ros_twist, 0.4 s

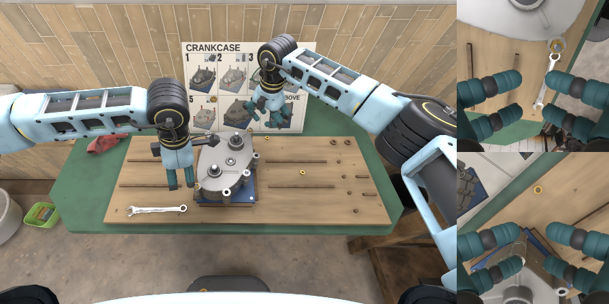R 575 -112 127, 2 -2 -100, -61 -79 0, 20, tips 19 -18 109, 19 18 109, -19 18 109, -19 -18 109. L 382 117 146, -3 8 -100, -97 -22 1, 18, tips 19 17 109, 19 -17 109, -19 -17 109, -19 17 109. Base. Head 0 55. Camera 127 0 606, 57 0 -82, 0 -100 0

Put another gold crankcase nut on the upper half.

right_twist: {linear: {x: 0.006, y: -0.022, z: -0.152}, angular: {x: 0.04, y: 0.03, z: 0.07}}
right_gripper: {position: 0.020}
right_thumb: {thumb_x: 0.000, thumb_y: 0.000, thumb_z: 0.000}
right_index: {index_x: 0.000, index_y: 0.000, index_z: 0.000}
right_middle: {middle_x: 0.000, middle_y: 0.000, middle_z: 0.000}
right_ring: {ring_x: 0.000, ring_y: 0.000, ring_z: 0.000}
left_twist: {linear: {x: 0.044, y: 0.056, z: 0.014}, angular: {x: 0.02, y: 0.00, z: 1.87}}
left_gripper: {position: 0.018}
left_thumb: {thumb_x: 0.000, thumb_y: 0.000, thumb_z: 0.000}
left_index: {index_x: 0.000, index_y: 0.000, index_z: 0.000}
left_middle: {middle_x: 0.000, middle_y: 0.000, middle_z: 0.000}
left_ring: {ring_x: 0.000, ring_y: 0.000, ring_z: 0.000}
cmd_vel: {linear: {x: 0.000, y: 0.000}, angular: {z: 0.000}}
head: {pan: 0.00, tilt: 0.00}
